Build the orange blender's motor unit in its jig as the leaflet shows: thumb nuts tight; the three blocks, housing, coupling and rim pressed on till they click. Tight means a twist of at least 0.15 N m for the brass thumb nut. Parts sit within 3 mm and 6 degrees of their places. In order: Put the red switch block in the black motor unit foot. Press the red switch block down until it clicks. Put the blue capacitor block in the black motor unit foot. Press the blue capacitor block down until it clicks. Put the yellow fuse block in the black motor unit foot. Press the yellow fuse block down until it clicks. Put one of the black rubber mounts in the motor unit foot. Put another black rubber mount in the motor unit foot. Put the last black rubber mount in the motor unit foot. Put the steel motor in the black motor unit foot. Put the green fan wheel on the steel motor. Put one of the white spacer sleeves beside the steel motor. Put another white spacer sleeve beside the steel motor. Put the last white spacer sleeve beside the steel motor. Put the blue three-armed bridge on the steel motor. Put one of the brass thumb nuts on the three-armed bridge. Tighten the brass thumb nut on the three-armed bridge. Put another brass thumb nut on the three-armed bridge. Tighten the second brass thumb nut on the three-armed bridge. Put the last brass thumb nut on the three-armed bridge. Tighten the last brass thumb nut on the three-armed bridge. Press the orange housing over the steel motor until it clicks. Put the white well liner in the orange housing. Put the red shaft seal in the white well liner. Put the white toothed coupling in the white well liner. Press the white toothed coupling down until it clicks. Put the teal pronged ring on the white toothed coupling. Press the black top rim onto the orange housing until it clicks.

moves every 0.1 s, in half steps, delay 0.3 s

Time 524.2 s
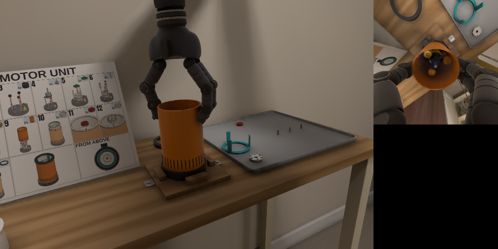C518 R493534382501600500595499468089t500443676i515554678m485554677e549397457

hold
hold
hold
hold
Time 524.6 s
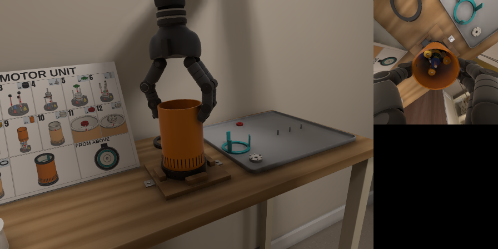C518 R493533382500600500595499468089t500443676i515554678m485554678e550396457

R500496497
R500500497
hold
hold
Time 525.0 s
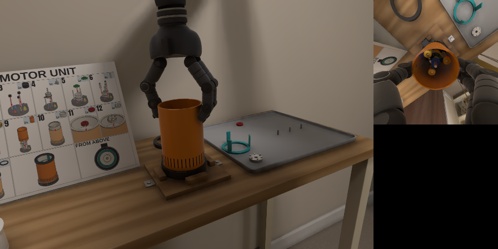C518 R493533382500600500595500468089t500443676i515554678m485554678e550396457

R501498498t500529497i500476498m500477498
Rt500510500i500492500m500492500
Rt500499500i500501500m500501500
Rt500498500i500502500m500502500
Rt500497500i500503500m500503500
Rt500497500i500504500m500504500
Rt500489500i500512500m500513500
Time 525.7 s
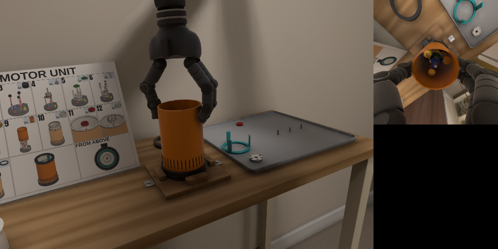C518 R493533381500600500595500468093t500440676i515555678m485555678e549397457

Ri500512500m500513500
Rt500493500m500509500
hold
hold
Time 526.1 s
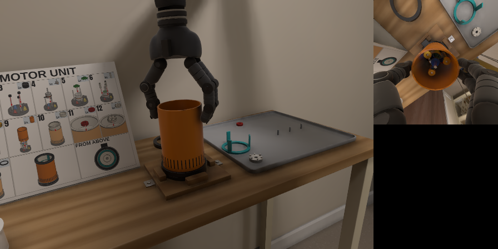C518 R493533382500600500595500468102t500436676i515561678m485561678e550397457

hold
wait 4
R500478497
R498456496
R499430494
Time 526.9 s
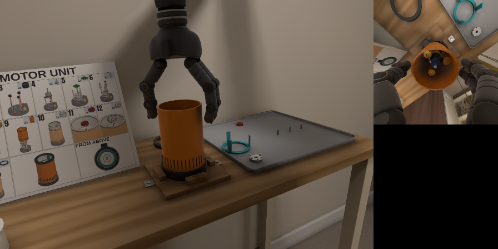C518 R493533382500600500595500468118t500429676i515569678m485569678e550397457

R493418493500502500500t500504500i500496500m500496500
R469438475500508500500t500509501i500495501m500495501
R440474457500512500500t500503500i500497500m500497500e445488467
R421508445501516498500t500507501i500495501m500495501e418512456
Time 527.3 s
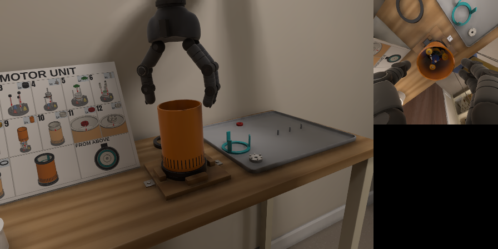C518 R493525382500600500595500468118t500429676i515569678m485569678e551391458

R417528440501518498500t500498500i500500499m500500499e414532452
R417536440500516500500t500504500i500494500m500495500e417540450
R420540440502516501500t500497500i500502500m500502500e423544449
R422536441500518503500m500502500e427544447
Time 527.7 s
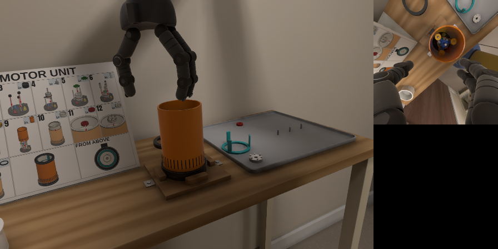C518 R479519372500600500591500458106t500436677i515564678m485564679e540387451

R423536439500518503500e430544447
R419536441500516503500e432542441
R418542439500516503500e436548439
R418538439500518503500e440546437
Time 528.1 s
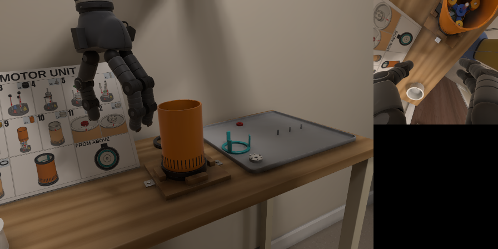C518 R461527359501600500584499446108t500434677i515565678m485565678e521396439

R417534440500518503500
R419538441502516501500
R418534443500516503500
R420538440500518503500
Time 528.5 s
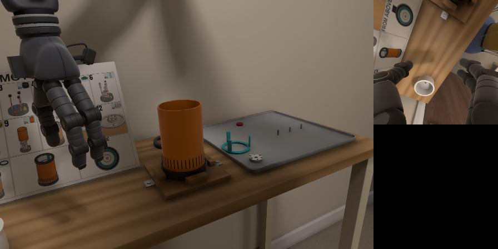C518 R443537346501600500576499435109t500434677i515565678m485565678e506404424

R420538440500518503500e449544417
R425536443500516503500e455536418
R432532451502514504500
R450524464502510504500
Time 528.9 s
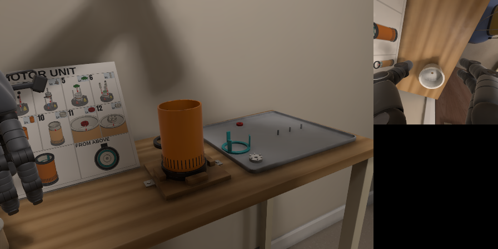C518 R424545333501600500567499426109t500434677i515565678m485565678e493415407

R468512477500506503500
R485506489500504503500
hold
hold
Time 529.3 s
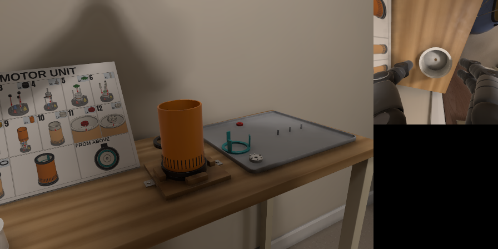C518 R411552324501600500559500420109t500434677i515565678m485565678e485422391

hold
hold
hold
hold
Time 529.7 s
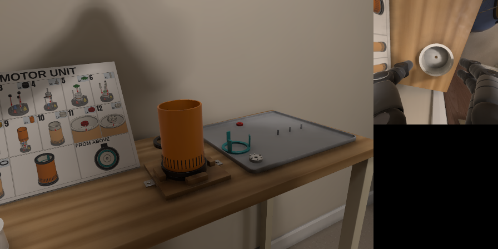C518 R410552323500600500558500419109t500434677i515565678m485565678e484423388

hold
hold
R503498500
hold
R503498500
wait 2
R503516500
R504534501
R504536498
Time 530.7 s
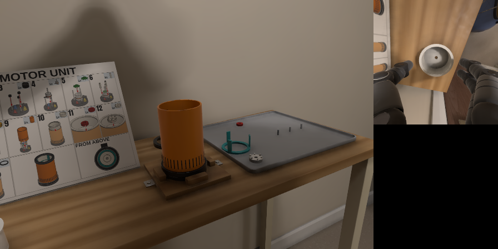C518 R410552323500600500558500419109t500434677i515565678m485565678e484423389

R503524500
R503512500
hold
hold
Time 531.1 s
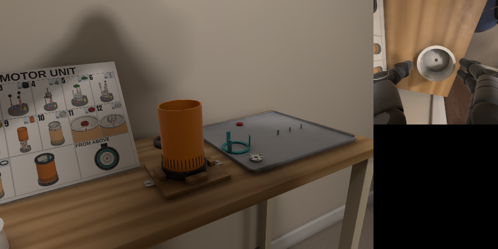C518 R410559323500600500558500419109t500434677i515565678m485565678e484427388

Rt500505500i500497500m500496500
Rt500506500i500496500m500495500
Rm500495500
Ri500496500m500495500
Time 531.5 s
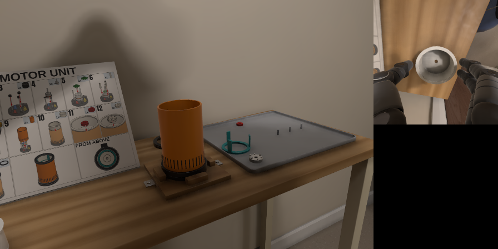C518 R410560324500600500558500419109t500434677i515565678m485565678e484428388

Ri500496500m500495500
Ri500496500m500495500
Rt500502500i500496500m500495500
Rt500503500i500496500m500495500
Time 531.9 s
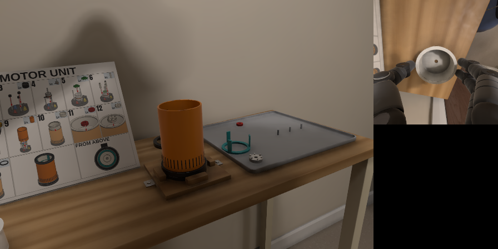C518 R410560324500600500558500419099t500439677i515561678m485559678e484428388

Ri500496500m500495500
Rt500498500i500495500m500501500
Ri500495500m500501500
Rt500500499i500501500m500499500
Rt500506500i500499500m500496500
Rt500510500i500497500m500494500
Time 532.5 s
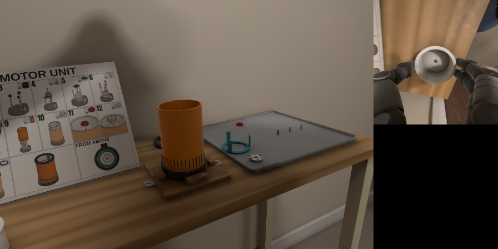C518 R410560324500600500558500419093t500440677i515555678m485555678e484428388

Rt500511500i500493500m500492500
hold
Ri500492500m500491500
Rt500509500
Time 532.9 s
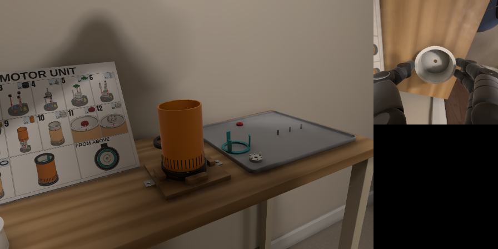C518 R410560324500600500558500419091t500441677i515554678m485555678e484428388

hold
Ri500493499
hold
R501494498
R501484498
R503470500t500510500i500493500
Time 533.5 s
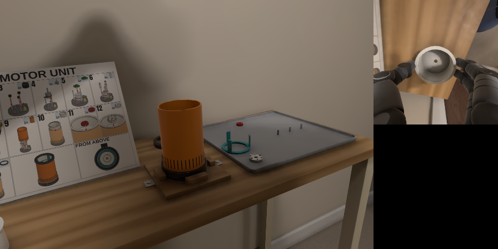C518 R410560324500600500558500419090t500442677i515553678m485554678e484428388

R513456507
R528444515
R550442533
R566448545
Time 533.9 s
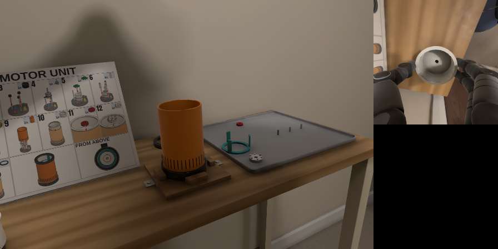C518 R411556324500600500558500419087t500443677i515552678m485552678e484426389

R576450552498500499500
R579450552
R576450552
R575452549
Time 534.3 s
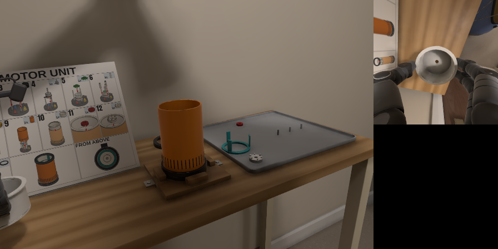C518 R422544332499600501558501419087t500443677i515552678m485552678e490418402

R575452549e554462569
R574452551e554454561
R575450549e553426553
R574448548e555420550
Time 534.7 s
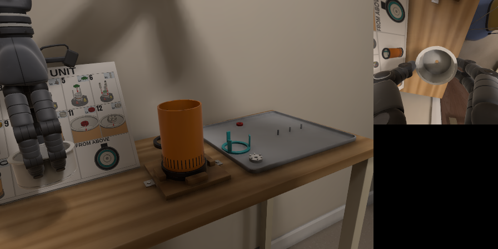C518 R439534343499600500558501419087t500443677i515552678m485552678e502411420

R574452548e561444552
R574452548
R575450549
R574450551
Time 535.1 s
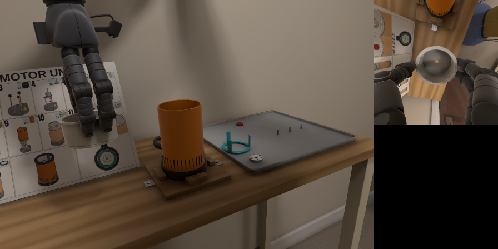C518 R456523355499600500558501419087t500443677i515552678m485552678e515396432

R575452549
R572456547e582466547
R564476541e572480540
R553498533e557498531
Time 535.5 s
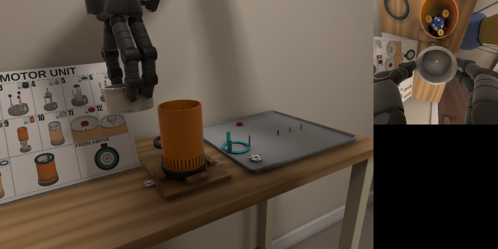C518 R472513367499600500558501419087t500443677i515552678m485552678e531388445

R529518518
R506528505
R500520497
hold
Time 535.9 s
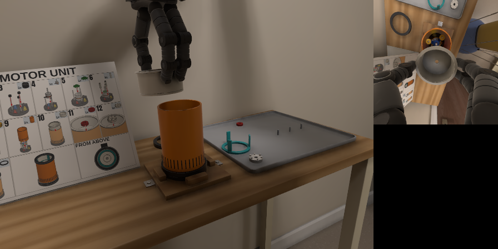C518 R485510376499600500559501419087t500443677i515552678m485552678e547383453

hold
hold
hold
hold
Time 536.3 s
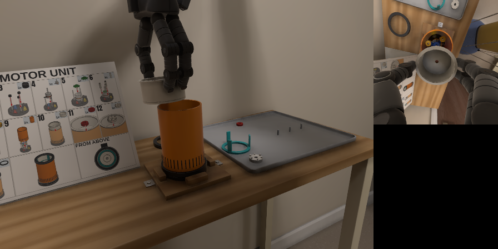C518 R485513376500600500559500419087t500443677i515552678m485552678e547386454

hold
hold
hold
R497496493
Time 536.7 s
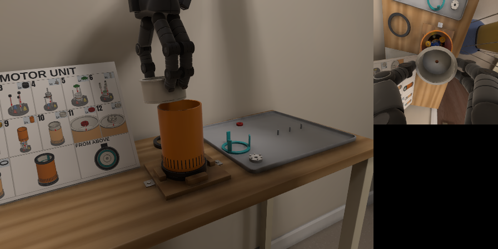C518 R486513376500600500558500419087t500443677i515552678m485552678e547386454

hold
R499498494
hold
hold
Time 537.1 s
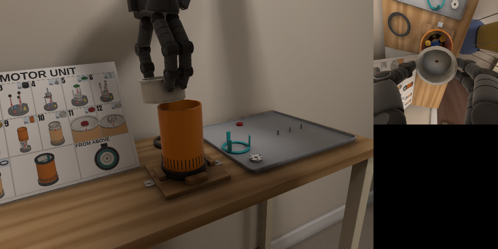C518 R485513376500600500559500419087t500443677i515552678m485552678e547386454

R514498508496500505500
R529500518492500511500
R541500525489500515500
R543500526488500516500
R530504517492500511500
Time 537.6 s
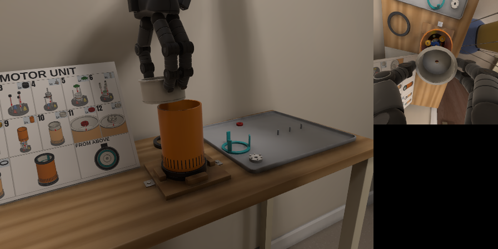C518 R486513377499600499559500419087t500443677i515552678m485552678e549387455

R513510507495500506500
R501510498
R501508498i500493500m500492499
R506504499
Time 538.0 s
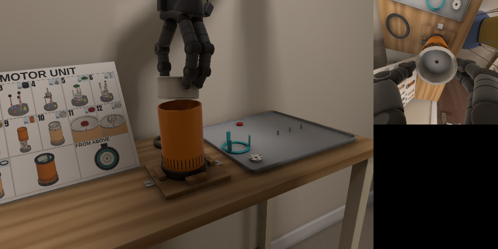C518 R494514382488599492559500419087t500443677i515552678m485552678e570392465

R509502501
R506502502
R503502500501500498500
R498506496504500495500
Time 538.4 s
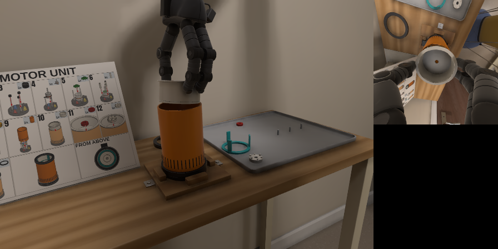C518 R494516383487599491559500419087t500443677i515552678m485552678e573395466

R495508494506500492500
R494508491508500489500
R493508490511500488500
R491506491511500488500
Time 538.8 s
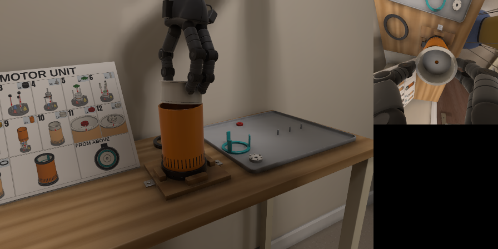C518 R495517383488599491559500419087t500443677i515552678m485552678e572395466

R494504491508500489500
hold
R502502497504500498500
hold
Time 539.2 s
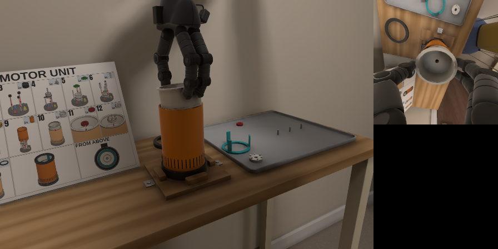C518 R493519382497600497558500419086t500443677i515552678m485552678e559393461

hold
R501496496
R501488496
R501484496
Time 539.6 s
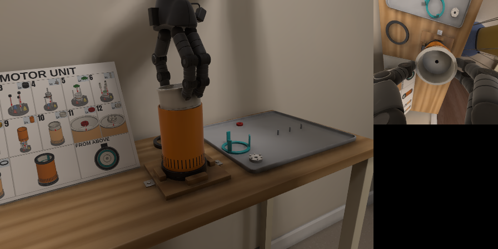C518 R493519382500600500558500419087t500443677i515551678m485551678e556392459

R501480496
R498480496
R498482496
R500488497
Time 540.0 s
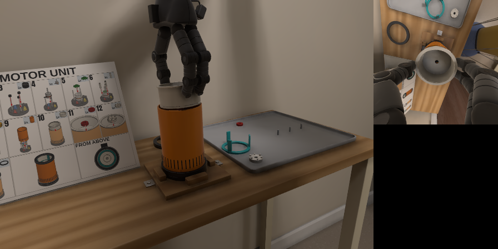C518 R493517382500600500558500419087t500443677i515552678m485552678e556391459

hold
hold
hold
hold
